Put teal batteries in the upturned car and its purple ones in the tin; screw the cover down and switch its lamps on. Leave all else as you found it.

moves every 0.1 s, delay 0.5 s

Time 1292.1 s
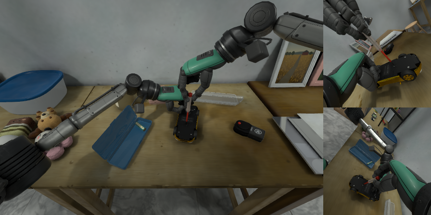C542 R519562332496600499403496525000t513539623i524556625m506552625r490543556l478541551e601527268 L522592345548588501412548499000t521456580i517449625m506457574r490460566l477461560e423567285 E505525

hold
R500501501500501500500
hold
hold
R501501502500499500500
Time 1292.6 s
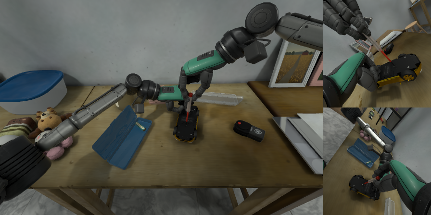C542 R519562332496600500405496530000t513539623i524556625m506551625r490543556l478541551e602526267 L522592345548588501412548499000t521456580i517449625m506457574r490460566l477461560e423567285 E505525

hold
hold
hold
Li500500499
hold
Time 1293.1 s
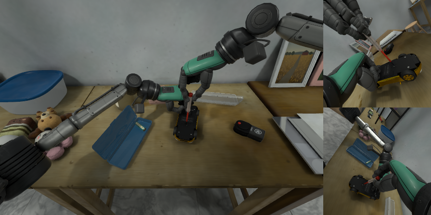C542 R519562332496600500405496531000t514538624i524556625m506551624r490543556l478541551e602526267 L522592345548588501412548499000t521456580i517449625m506457574r490460566l477461560e423567285 E505525

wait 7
R500500501
hold
hold
R500499501
hold
Li500499500
hold
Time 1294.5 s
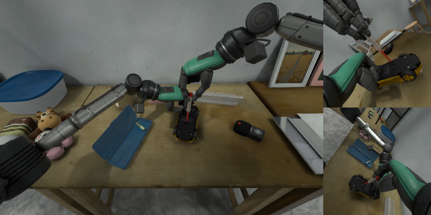C542 R519562332496600500405496530000t514538624i524556625m506551624r490543556l478541551e602526267 L522592345548588501412548499000t521456580i517449625m506457574r490460566l477461560e423567285 E505525

hold
R500501500
hold
R500501499
hold
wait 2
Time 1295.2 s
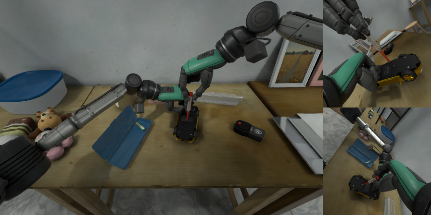C542 R519561332496600500405496530000t514538624i524556625m506551624r490543556l478541551e602526267 L522592345548588501412548499000t521456580i517449625m506457574r490460566l477461560e423567285 E505525

hold
R500501501
R500502501
hold
R501502500
R501503500
hold
Rt503512496i497488495
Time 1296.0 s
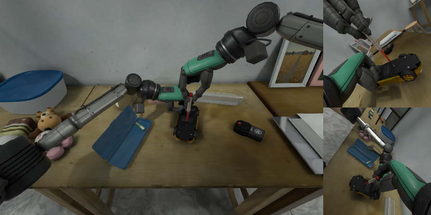C542 R519562332496600500405496530000t514538624i524556625m506551624r490543556l478541551e602526267 L522592345548588501412548499000t521456580i517449625m506457574r490460566l477461560e423567285 E505525

Rt503514495i496487494m500498499
Rt503515494i496486494m500497499
R500502501
R498502502499500498500i497487494
R495502504497500496500e490493508
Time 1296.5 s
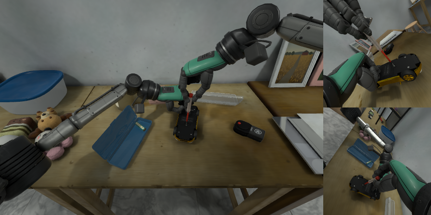C542 R519562332496600500405496530000t514538624i524556625m506551624r490543556l478541551e602527267 L522592345548588501412548499000t521456580i517449625m506457574r490460566l477461560e423567285 E505525

R494502504496503495500e489490508
R495502504497507495500
R497502502499507496500t503513496i498487495m500499500
R499502501499501499500t503515495m500498499
R505502498502496504500i497485494
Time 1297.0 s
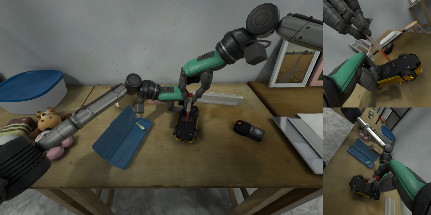C542 R519562332496600500405496530000t514539623i523556625m506551624r490543556l478541551e602526267 L522592345548588501412548499000t521456580i517449625m506457574r490460566l477461560e423567285 E505525

R514503494506496511500
R517503492507500513500t503514495
R512503495504503508500
R503502499501499503500
R499502502501491500500
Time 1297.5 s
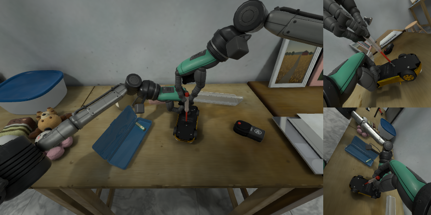C542 R517562333502600496407504536000t514539623i524556625m506551625r490543556l478541551e598523270 L522592345548588501412548499000t521456580i517449625m506457574r490460566l477461560e423567285 E505525

R499502502501489500500
R500502501500495500500
R496501504497501496500
R487501508493502488500e476484521
R484501510492500487500e469481525
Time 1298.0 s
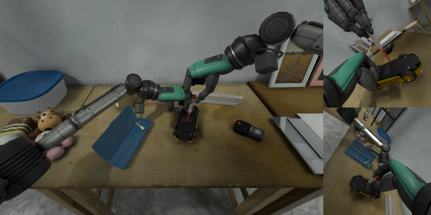C542 R521562330489599504407488534000t513539623i524556625m506551624r490543556l478541551e607528262 L522592345548588501412548499000t521456580i517449625m506457574r490460566l477461560e423567285 E505525

R490501507495497492500e479490516
R499501503499499498500
R503502499501503501500t503511496i497487494m501499500
R505501498502505503500t503513495i496485493
R507501497503504505500t503514494m500498499
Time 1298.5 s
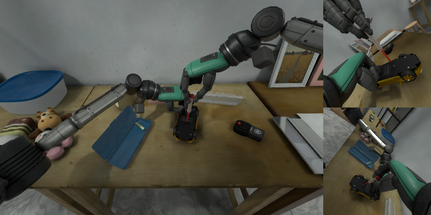C542 R519562332495600500404495528000t513539623i524556625m506551624r490543556l478541551e602526267 L522591345548588501412548499000t521456580i517450625m506457574r490460566l477461560e423567285 E505525

R507501497503502505500i497486494 Li499500500
Rt503515495m500499500
R501501500500500502500 Li500501499
Rt503508498i497489496m501500500 Li500502499
hold
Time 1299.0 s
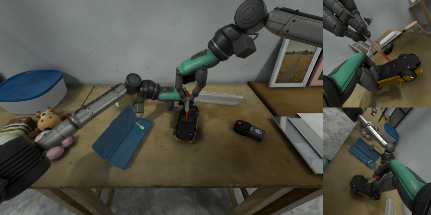C542 R518562332501600497404502529000t514539623i524556625m506551624r490543556l478541551e599524270 L522591345548588501412548499000t521456580i517449625m506457574r490460566l477461560e423566285 E505525

R501501501500500500500 Li500502499
Rt502509497 Li500502499
hold
R500502501500500501500
R500502501501500502500
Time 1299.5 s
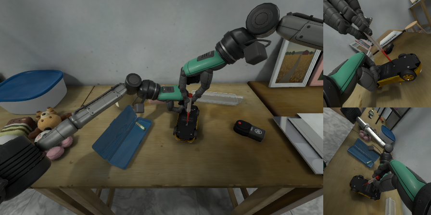C542 R519562331496600500405496531000t514539623i525556625m506551625r490543556l478541551e602525267 L522591345548588501412548499000t521456580i517449625m506457574r490460566l477461560e423567285 E505525

R500502501501500502500i496488495
R501502501501500502500t502511496i496487494m500499499 Li500501499
Rt503513495i496486494m500498499 Li500501499
Rt503515494
R500501501 Li500501499
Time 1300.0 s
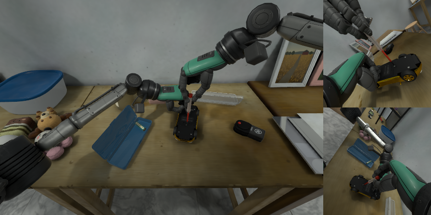C542 R519562331495600500405496531000t514539624i525556625m506551625r490543556l478541551e602526267 L522591345548588501412548499000t521456580i517450625m506457574r490460566l477461560e423566285 E505525

Rt503514495
Ri497486494 Li500501499
Li500500499
R500501501500500501500
Rt502512496i496486494m500499500
